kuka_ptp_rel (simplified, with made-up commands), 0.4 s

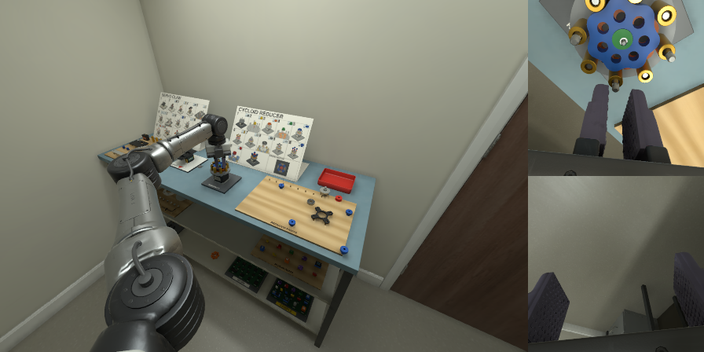R joints -8 112 26 114 -63 95 -148, 377 -427 292, 0 0 -100, 0 -100 0, 94. L joints 92 121 -85 72 87 -96 50, 62 837 128, 0 0 -100, 99 17 0, 17. Torso joints 294. Base. Head 84 35. Camera 169 88 581, 9 82 -57, 99 -10 0

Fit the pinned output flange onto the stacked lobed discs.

R: PTP_REL {A1 0.05, A2 0.04, A3 0.04, A4 -0.04, A5 0.08, A6 0.08, A7 -0.01}
L: PTP_REL {A1 -0.16, A2 -6.20, A3 0.62, A4 3.48, A5 0.39, A6 -0.63, A7 5.82}
L: GRIP(25.6)
SET_torso({t1 -0.8})
